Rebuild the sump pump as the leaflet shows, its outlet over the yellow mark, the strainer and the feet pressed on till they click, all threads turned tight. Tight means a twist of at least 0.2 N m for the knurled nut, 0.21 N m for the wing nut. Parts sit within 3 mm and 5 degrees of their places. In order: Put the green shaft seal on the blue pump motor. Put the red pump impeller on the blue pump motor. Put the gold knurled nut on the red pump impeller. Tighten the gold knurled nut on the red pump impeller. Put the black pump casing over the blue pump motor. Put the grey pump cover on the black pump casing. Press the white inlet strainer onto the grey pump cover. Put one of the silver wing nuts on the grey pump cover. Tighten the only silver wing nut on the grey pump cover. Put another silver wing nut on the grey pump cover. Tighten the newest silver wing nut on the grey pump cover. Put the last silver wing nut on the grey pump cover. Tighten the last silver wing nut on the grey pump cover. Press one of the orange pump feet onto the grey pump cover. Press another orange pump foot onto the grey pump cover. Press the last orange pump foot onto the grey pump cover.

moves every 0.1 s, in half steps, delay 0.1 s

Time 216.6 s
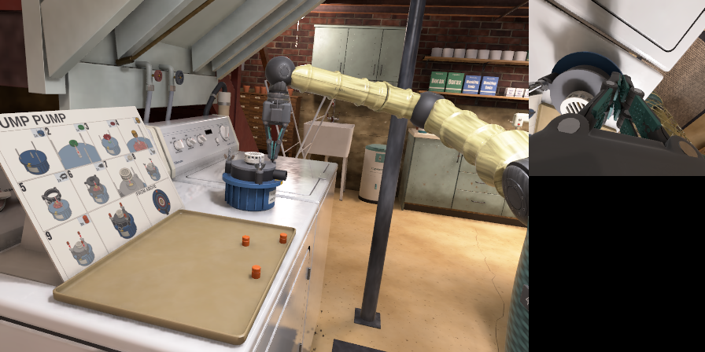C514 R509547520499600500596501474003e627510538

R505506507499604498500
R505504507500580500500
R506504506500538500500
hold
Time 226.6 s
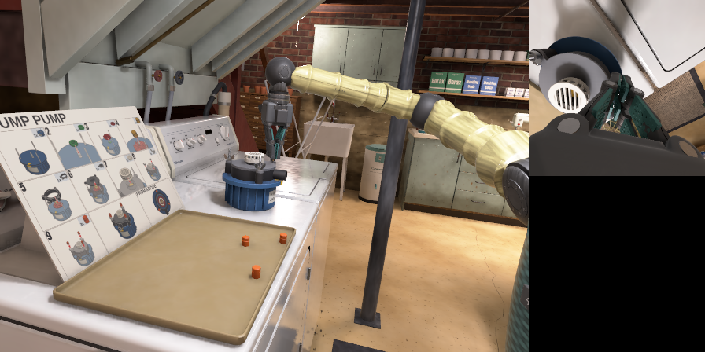C514 R509548520499600500598501520003e627511538

R498506507499602498500
R498506507498604501500
R499506509498604501500
R499508509500576500500
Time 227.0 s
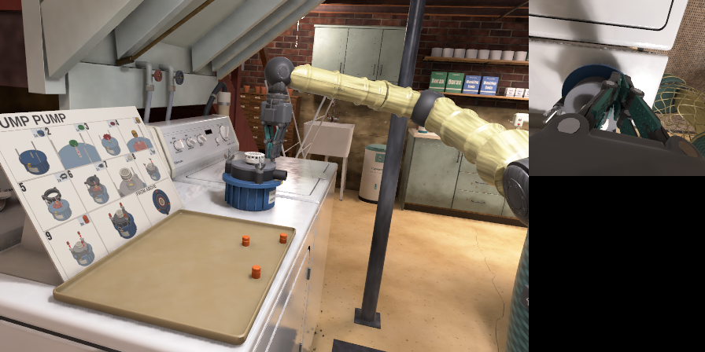C514 R508548520500600500578500437003e626509538

R501506508500534500500
hold
hold
R500506506500500500533
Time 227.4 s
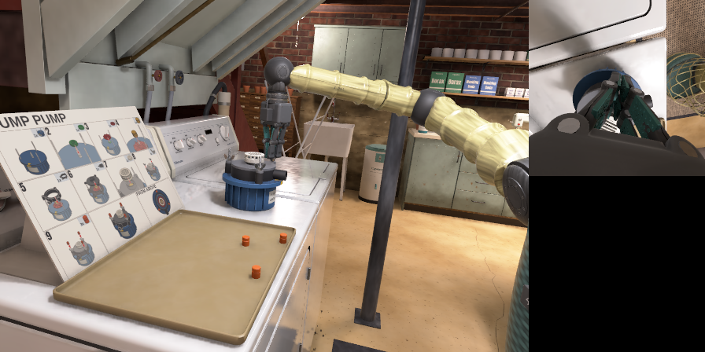C514 R508548520500600500568500426003e626509537

hold
R501508504
hold
R501498497503490501500
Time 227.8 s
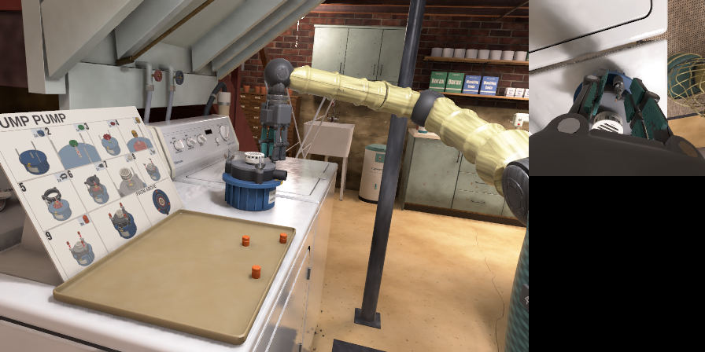C514 R509549522500600499567499426039e627509538

R501498496503454501500
R502498495500416500500
R502500495500400500500
R503500497502398499500
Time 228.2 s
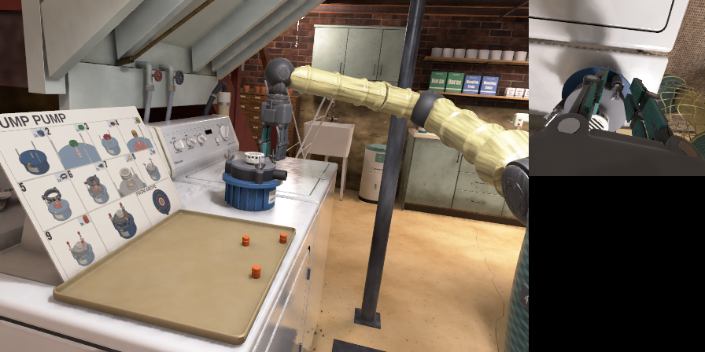C514 R509548521500600500592500462039e627510538

R501500497502398499500
R501500497500398500500
R502502499498398501500
R503502501500398500500
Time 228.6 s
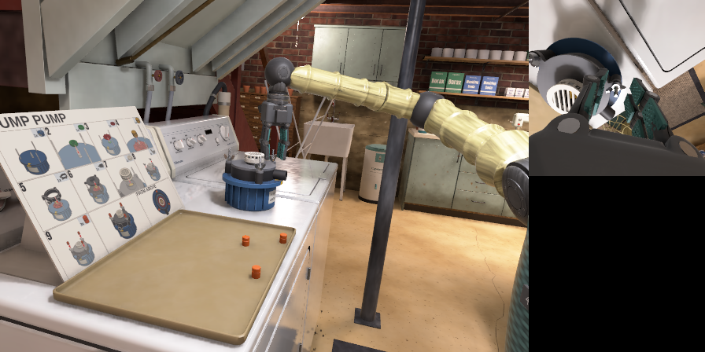C514 R509548521500600500592500538039e627511538

R500502500501398502500
R499500496501398502500
R501500496500398500500
R501500496502398499500
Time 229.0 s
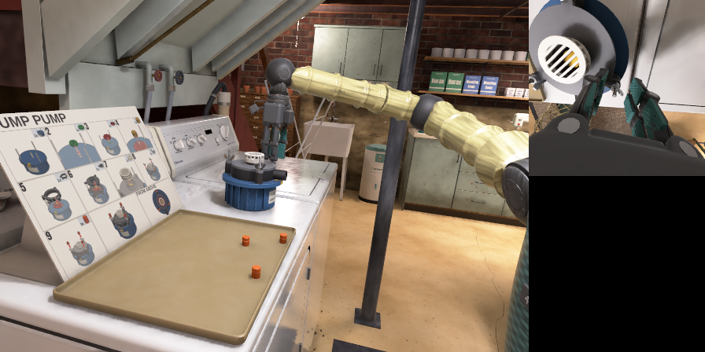C514 R509548521499600500539500592039e627512538

R501500497502398499500
R501500497500400500500
R499500498500400500500
R500502500500406500500
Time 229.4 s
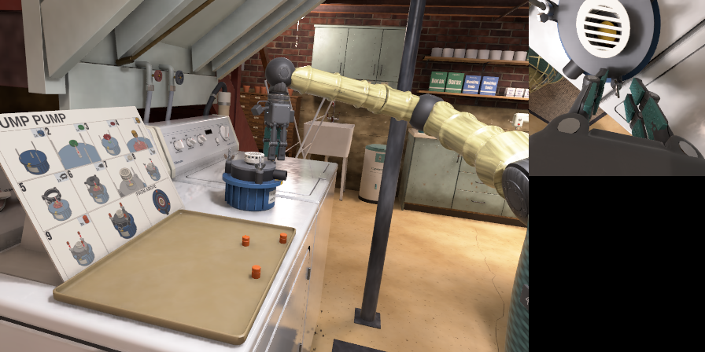C514 R509548521500600500454500589039e627513538

R500502500500440500500
hold
hold
hold
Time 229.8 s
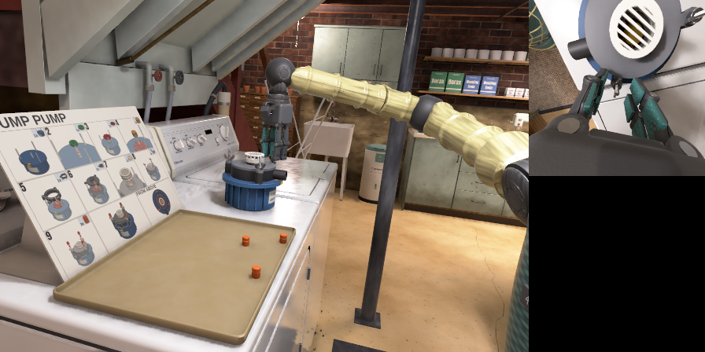C514 R509548521500600500433500574039e627513538

R499500498500500500461
hold
hold
R501502497
hold
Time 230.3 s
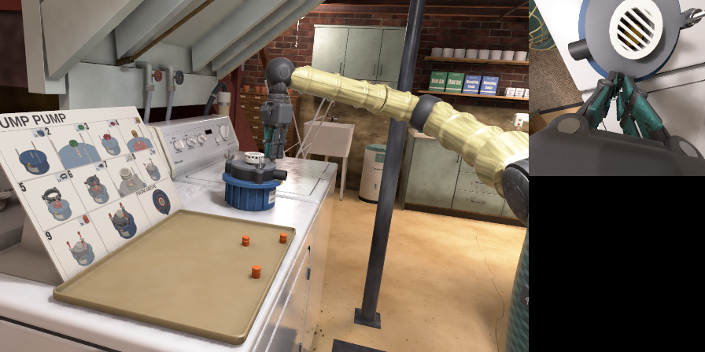C514 R509548521500600500433500574003e626513538

hold
R502504499500524500500e498504501
R502504499500564500500
R500504500500592500500
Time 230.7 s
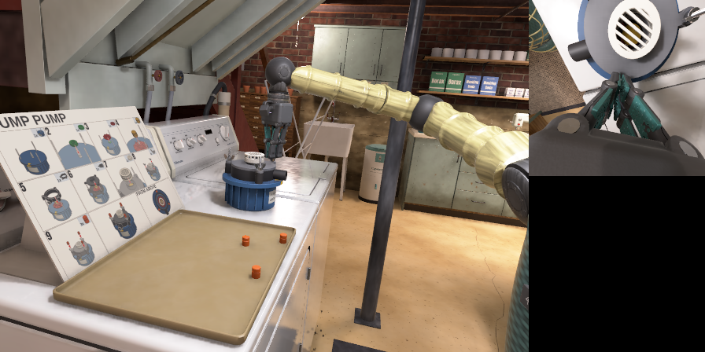C514 R509548521500600500443500582003e627513538

R500504500500602500500
R500504500500604500500
R500504500500604500500
R501504502500604500500
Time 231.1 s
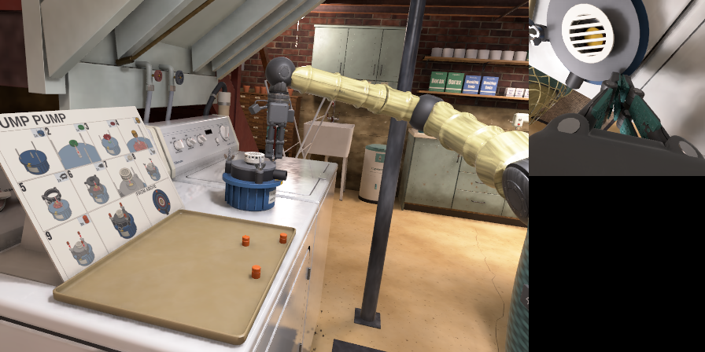C514 R509548521500600500516500599003e627512538

R501504502500604500500
R501504502499604498500
R501506504499604498500
R499506504499604498500
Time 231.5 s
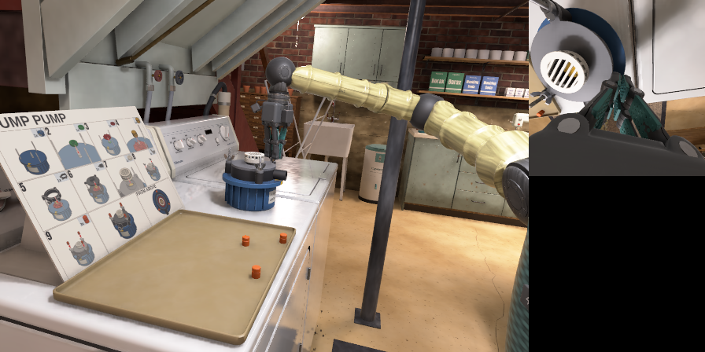C514 R509548520499600500581501559003e627512538

R499506504499604498500
R500506506499604498500e496498499
R500506506497602499500
R498506507498604501500
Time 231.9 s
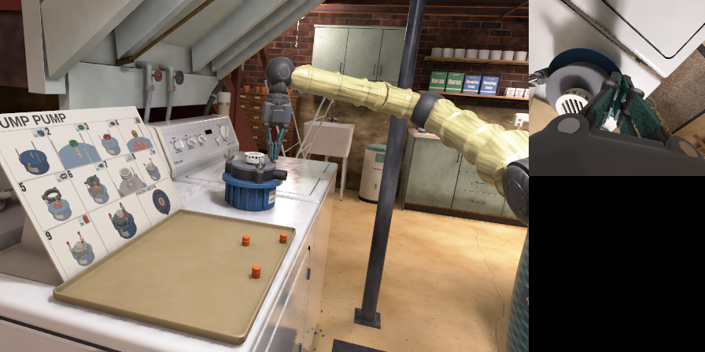C514 R509548520500600500599500485003e626511538

R498508507500604500500
R498508507500584500500
R500508506500544500500
hold
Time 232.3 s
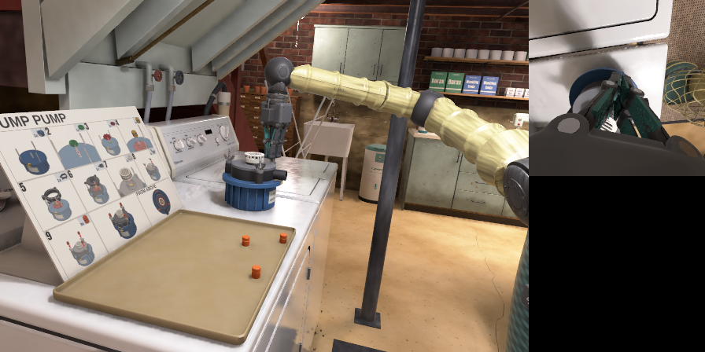C514 R508548520500600500569500428003e626509538

hold
R500508506500500500533
hold
hold
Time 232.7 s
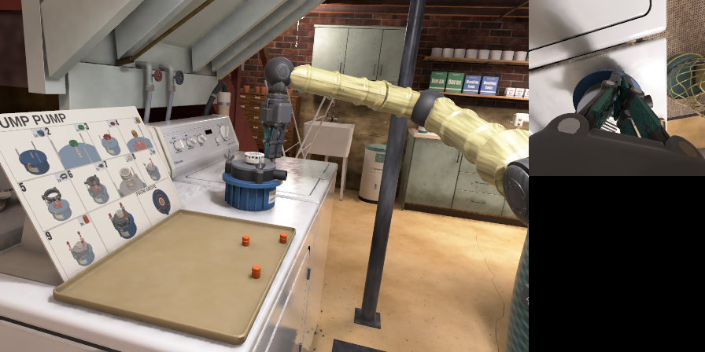C514 R508548520500600500568500426003e626509538

hold
hold
hold
R501498496500496500500
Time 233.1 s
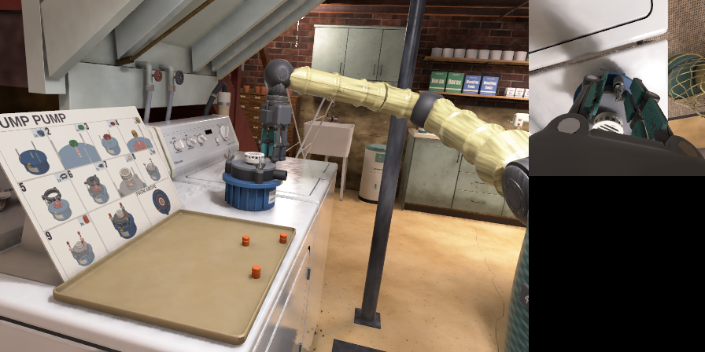C514 R509549522500600500567500426039e627510538

R501498496500462500500
R503498497503420501500
R503500497503402501500
R503500497500400500500
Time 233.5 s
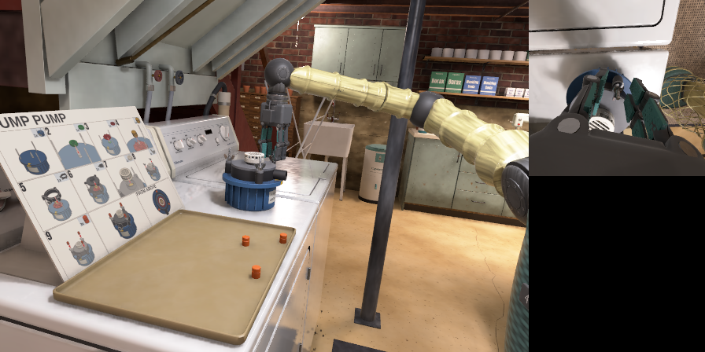C514 R509549521500600500587500450039e627510538

R502502499500398500500
R502502499500398500500
R502502499500398500500
R501500497500398500500
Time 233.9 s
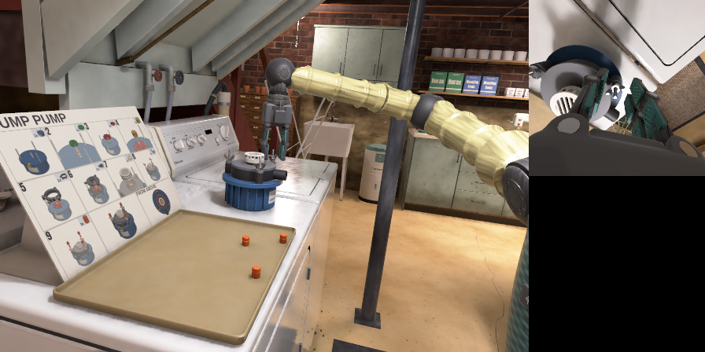C514 R509548521500600500594500534039e627512538

R501500496502400499500
R501500496502398499500
R499500496500398500500
R499500498500398500500
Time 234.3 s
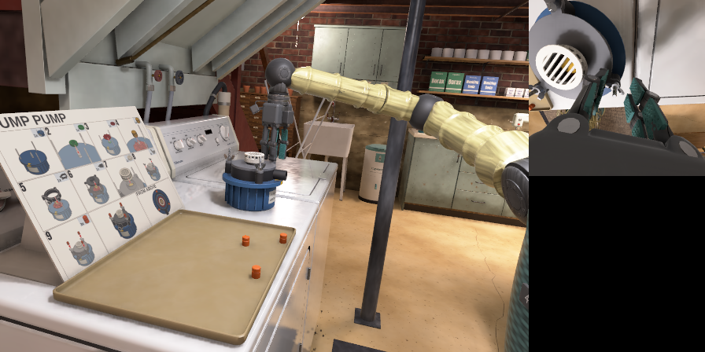C514 R509548521500600500551500586039e627512538

R501500497500398500500
R501500497500398500500
R500502500501398502500
R500502500501402502500
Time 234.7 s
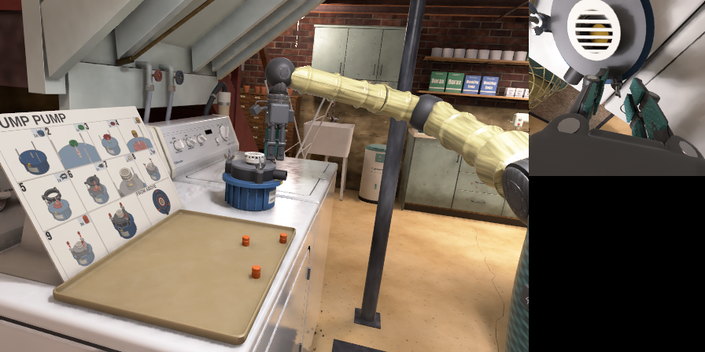C514 R509548521500600500466500594039e627513538

R499502498500434500500
R499500498500474500500
hold
hold
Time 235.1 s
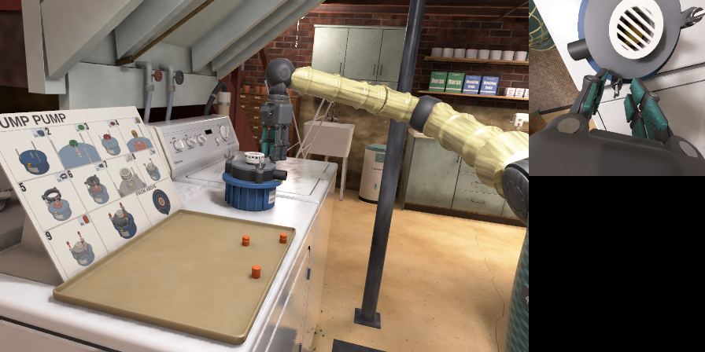C514 R509548521499600500433500574039e627513539

R501500497502500499461
hold
R499502498500500500500
hold
